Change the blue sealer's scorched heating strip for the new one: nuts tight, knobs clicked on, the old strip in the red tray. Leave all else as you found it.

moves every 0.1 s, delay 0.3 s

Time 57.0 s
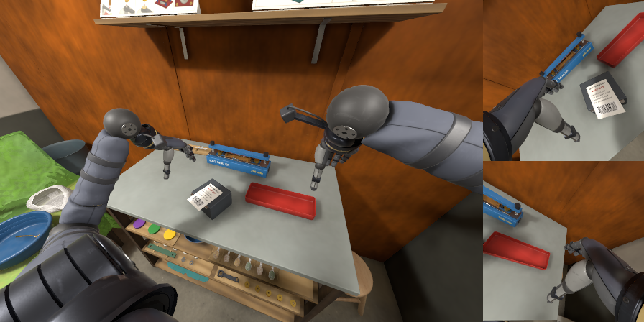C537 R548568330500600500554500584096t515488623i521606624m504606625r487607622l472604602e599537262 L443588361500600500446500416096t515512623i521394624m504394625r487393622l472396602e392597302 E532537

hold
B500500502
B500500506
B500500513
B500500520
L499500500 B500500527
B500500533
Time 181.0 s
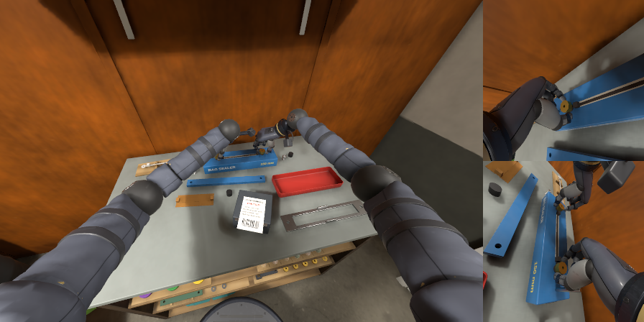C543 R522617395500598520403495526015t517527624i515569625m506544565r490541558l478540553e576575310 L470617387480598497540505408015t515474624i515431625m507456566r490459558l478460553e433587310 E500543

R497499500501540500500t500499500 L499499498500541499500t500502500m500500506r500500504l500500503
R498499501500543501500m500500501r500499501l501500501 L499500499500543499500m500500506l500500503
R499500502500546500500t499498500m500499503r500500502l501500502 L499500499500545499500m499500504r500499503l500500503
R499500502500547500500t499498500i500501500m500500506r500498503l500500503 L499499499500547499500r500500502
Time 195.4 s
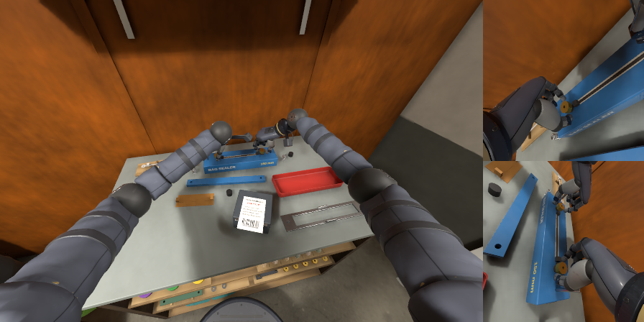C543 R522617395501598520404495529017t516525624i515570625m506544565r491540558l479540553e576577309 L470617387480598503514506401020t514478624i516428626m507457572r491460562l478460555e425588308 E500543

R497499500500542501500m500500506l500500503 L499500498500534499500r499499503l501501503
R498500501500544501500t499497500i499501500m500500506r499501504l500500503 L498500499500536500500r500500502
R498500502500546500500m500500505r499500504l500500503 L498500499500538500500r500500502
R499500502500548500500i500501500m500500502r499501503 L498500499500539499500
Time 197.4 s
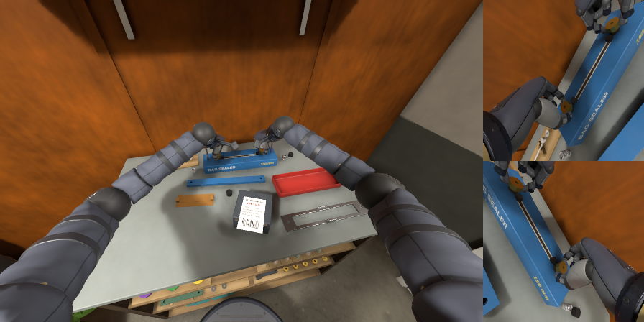C543 R521618395511598516431496572010t515530624i515566625m506543569r490540562l479540556e580579307 L470617387482598508487505401011t515472624i516436625m507456568r490460560l479461554e417588306 E500543

R500497500500472501500 L501497500499472501500
R500493500500487501500m500500497r500501497l500500498 L501494499500488501500
R499493499 L500494499t502486496m500499499r500499499l500499499
L500496499
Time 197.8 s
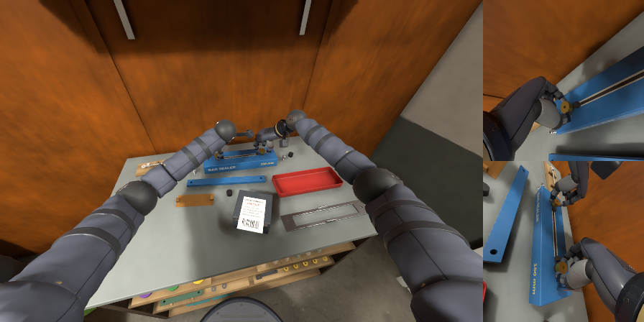C543 R522617395501598519404495528010t515530624i515565625m507543566r490540559l479540553e575576309 L470617387481598497539505408011t515472624i516436625m507456564r490460558l479460552e432586310 E500543

Rm500501498r499501499l500501499
Lm500499499r499499499
R501500500
R501491500m500501500r500502499 L499491499
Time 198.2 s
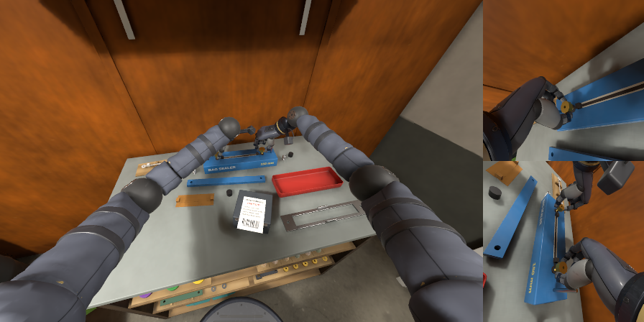C543 R522616395500598520403495525010t515530624i515565625m507544564r490541557l479541552e575575310 L470615387480598497541506409011t516472624i516436625m507455563r491459557l478459551e433586310 E500543

R501480499 L499480499e497489505
R504470499 L496470497
R509466499 L490466494
R518469498500501500500 L482470491
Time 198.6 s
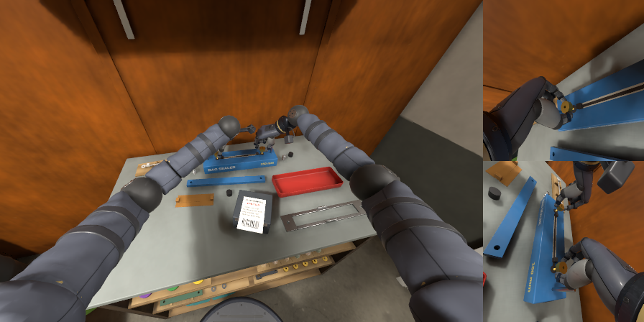C543 R522612395500598519403495525011t515530624i515565625m507545563r490543556l478541551e576573310 L470611387480598497541505409012t516472624i516436625m507455562r490458556l478459551e432583311 E500543

R526478497500502500500 L475478487
R536491497500503500500e524495492 L467490482
R542501497500503500500 L461501479
R545512496500503500500 L458512478
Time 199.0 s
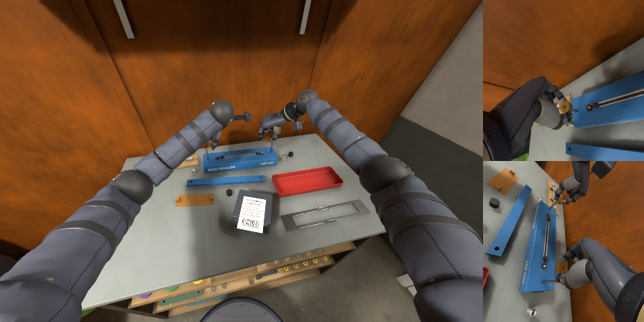C543 R529599394500598520404495527011t515530624i515565625m507545563r490543556l478541551e581568310 L463599384480598497541506409012t516472624i516436625m507455562r490458556l478459551e425580312 E500543

R544520496500503500500 L458519478
R543527497500503500500 L460525480e460514474
R540531497500503500500 L463529481
R535535497500503500500 L467534482499500500500
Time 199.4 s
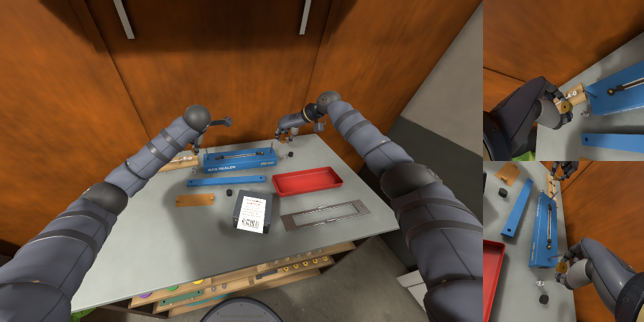C543 R548603392501598520405495531011t515530624i515565625m507545563r490543556l478541551e592570304 L445603374480598497541506409012t516472624i516436625m507455562r490458556l478459551e408586304 E500543

R530538497500502499500 L471538484
R522538498500502499500 L478538489
R514535499 L486536493
R506527500 L494528497
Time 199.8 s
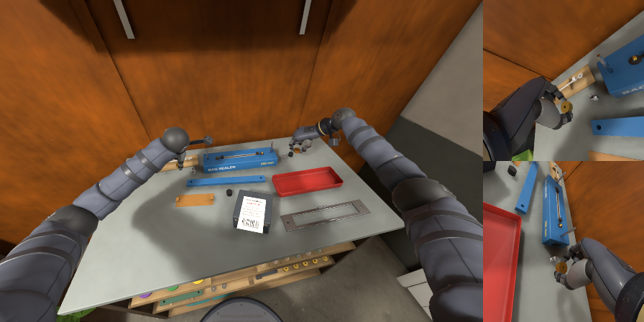C543 R563618391502598520406495535011t515530624i515565625m507545563r490543556l478541551e597577299 L430617367480598497540505409012t516472624i516436625m507455562r490458556l478459551e394592291 E500543

R501518500t501512497i502489497e498503499 L498519499t500488497i501513496r500499499
R500509500t501506499i501495499 L500510500t500495499i501506499r500499500
Rt500499500i500501500 Lt500501500i501500500r500501500
R500501499t500498500i500501500 Lt500502500i501498500r500501500
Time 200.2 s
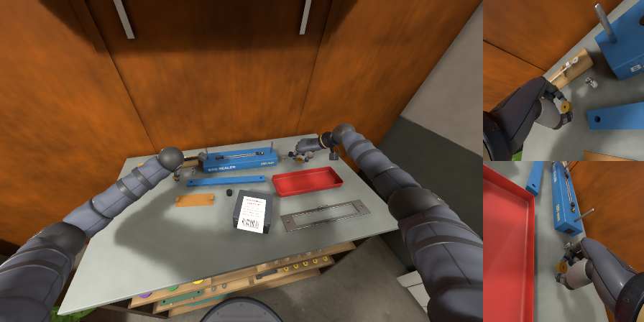C543 R567631391503598519407495536011t515530624i515565625m507545563r490543556l478541551e596581298 L427630365480598496541505409012t516472624i515436625m507455562r490458556l478459551e391597286 E500543

Rt500496500i500502500 Lt500503500i500497500
Rt501495500i500503500 Lt500503500i500496500
Rt501490500i500506500m500499504r500499502l500499502 Lt500506500i500493500m500501504r500500503l500501502
Rt500490501m500499506r500498506l500499503 Lt499504500i499495500m500501506r500501504l501502505
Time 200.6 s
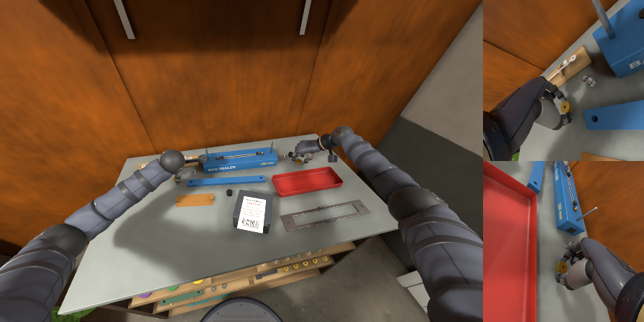C543 R567631391503598520407495536013t515529624i515568625m507545563r490543556l478541551e596581298 L427631365480598497541505409016t516475624i516433626m507455562r490459556l478459551e391597286 E500543

Rt500490501i500502500m500500506r500499504 Li499497500m500500506r500499505l500501504
Rm500500506r500497504l501499505 Lm500500506r500501505
Rt500494500m500499505r500498504 Li500499500m500501505r500501505l500500502
Rl501499504 Lm499501504
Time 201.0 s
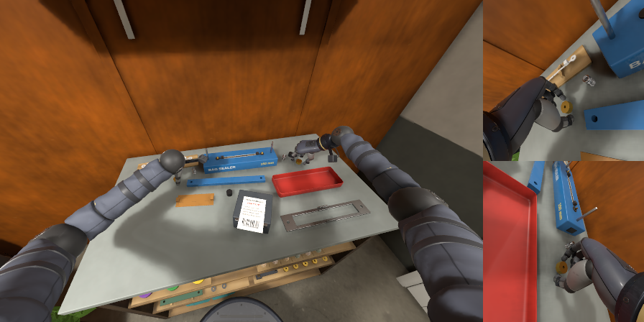C543 R567631391503598520407496536023t515521624i515574625m507544568r490541560l478540554e596581298 L427631365480598497541505409023t515480624i515427626m507456568r490459561l478460555e392597286 E500543

Rm500500502r500500502l500500502 Lr500500502
Rt501498500r500500502 Ll500500502
Ri499500500r500501501l500500501 Lm500500501
Ri499499500r500501501
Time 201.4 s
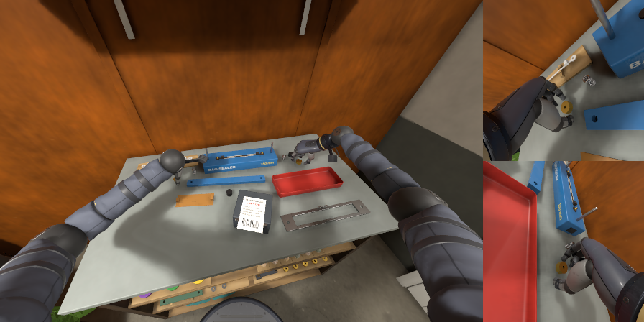C543 R567631391503598520407496536026t514517624i515573625m507544574r490539565l478539559e596581298 L427631365480598497541505409023t515480624i515426626m506457573r490460566l478460558e392597286 E500543

R500493500t501509501i500496500 L500494500l501500501
R499481500500501501500t500510500i500495500 L500486500t500498500i500502500
R492468501499505501500t500505500i500495500 L502477501t500495500i500506500
R484461501497509501500t500504500i500496500 L504472501501501499500
R477462502496513502500t501503499i501496499l500500499 L511470505501502497500t500496500i500506500e503488512
R474467503495515502500t500499500i500499500l501500500 L518470509501503496500t500501500i500502500
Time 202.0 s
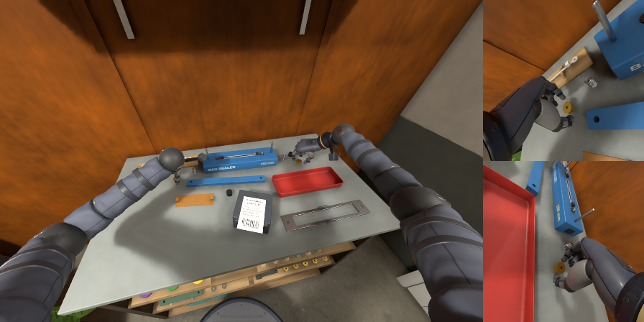C543 R567626391503598519407495538017t515525624i515569625m507544574r490540566l479539560e597579297 L427627365480598497541505409022t515479624i515427626m506457574r490460566l479460559e391595287 E500543

R472473503494516502500t500501500i500498500 L525472512501504494500t500495499i500506498m500500499
R472477503494517503500t500506499i500494499m500500499r500500499l500500499 L528474514501504493500t500497500i500502500m500499500
R472480502495517503500t500500501i499500500l500500499 L530476515501504493500t500496499i500505499m500500499
R472482502495517504500t500500501i500502500m500500501r500500501l500500501 L531478515502505493500t501493498i501509498m500500497r500500497l500500498
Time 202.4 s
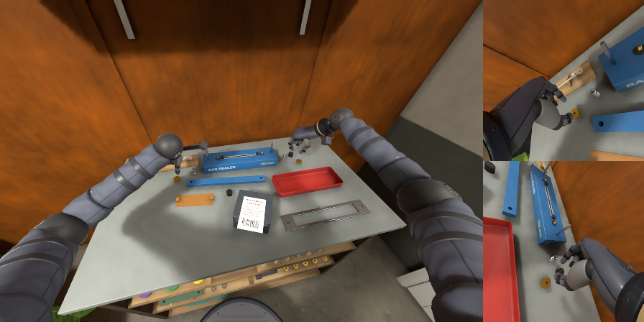C543 R557611392504599512417496555014t515526624i515566625m507544574r490540566l479539559e597573300 L433614368485599499538505407015t515475624i516433626m506457574r490460566l479460559e395591293 E500543

R472485502495517504500i500503501r500500501l500500501 L532481515502505493500t499500500i499499500m500500501r500500501l500501500
R473488502496518504500e490492508 L533483516502505493500t499503501i499495501r500500501
R472490502496518504500e489491508 L534487517501505492500
R473492502496517505500 L534490517501505491500l500500501
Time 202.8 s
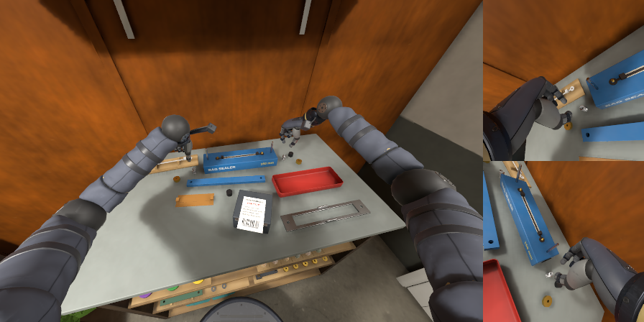C543 R545602393500600504434498575012t515528625i515565625m507544574r490540566l479539560e592570304 L447604375495600501532503405005t516468623i516441624m506457572r490460564l479460558e404588300 E500543

R473495502496517505500 L533496516501505492500
R473499502497517505500 L531502515501504493500
R473504502497517505500 L526509513501504494500
R474510501497517506500 L521514511501503495500
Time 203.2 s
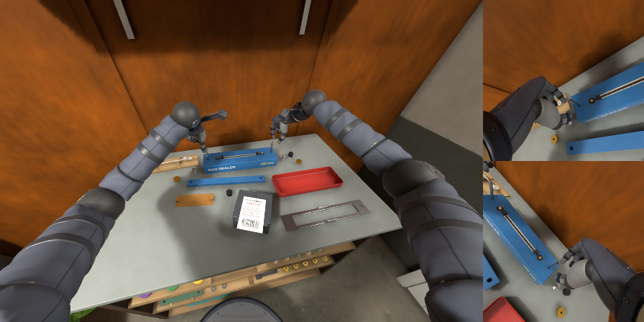C543 R533599393494600498455499589012t515528625i515566626m507544575r490540566l479539560e587567307 L462599382508600502525500403012t515472624i515435625m506456574r490460566l479461560e414586306 E500543

R477519501498515505500 L515520508501502496500
R482527501499511503500 L509524505501501497500e502509496
R489527500500507502500 L505522502
R495520500 L502515501
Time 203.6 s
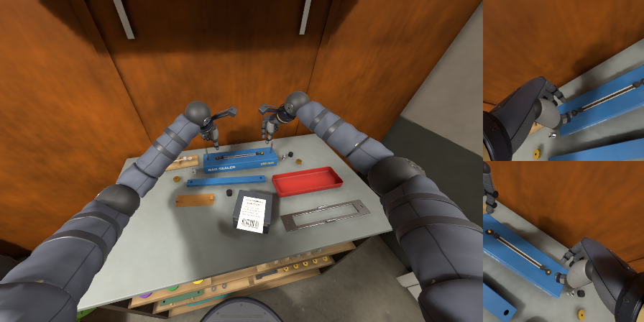C543 R521601394485599496479501598012t515528625i515566626m507544575r490540566l479539560e581570309 L473603387516599502519499402012t515473624i515435625m506456574r490460566l478461560e420589307 E500543

R498512500500501501500 L501508500
R500505500 L501503499
R500502500 L500501499
hold
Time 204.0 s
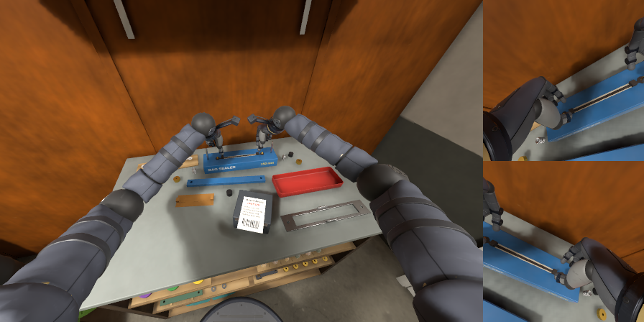C543 R517611394482598497488501599012t515528625i515566626m507544575r490540566l479539560e578574309 L475612388518598503519499402012t515473624i515435625m506456574r490460566l478461560e420591305 E500543

L500500500
hold
hold
R500509500 L500508500
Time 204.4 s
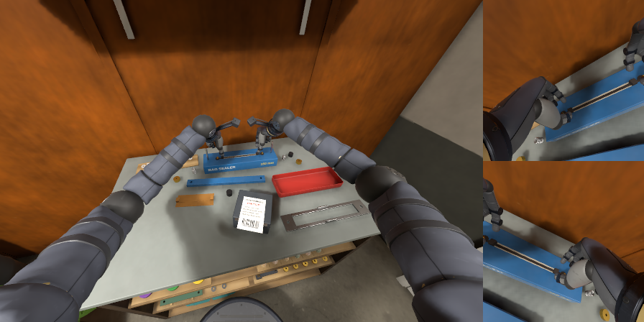C543 R516612395482598497488501599012t515528625i515566626m507544575r490540566l479539560e578575309 L475612388518598503519500402012t515473624i515435625m506456574r490460566l478461560e420592305 E500543

R500517500 L500517500
R500518500 L500518500
R500512500 L500513501
R500506499 L499507500
hold
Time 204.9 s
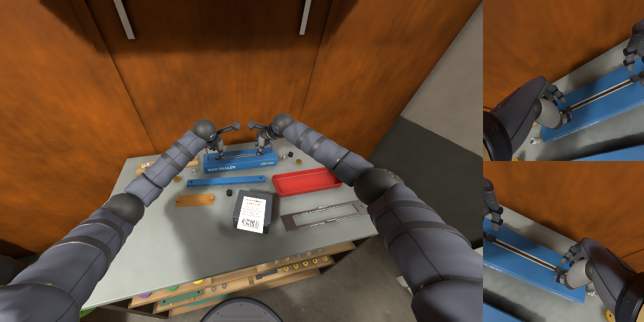C543 R516618395482598497488501599012t515528625i515566626m507544575r490540566l479539560e578577308 L475618388518598503519499402012t515473624i515435625m506456574r490460566l478461560e420594304 E500543

R500502500 L500500500
Rt500506500i500495500 Lt500496500i500503500
Ri500494500 Lt500495500i500504500
Rt500507500i500494500 Lt500495500i500504500
Rt500507499i501494500 Lt500496500i500505500
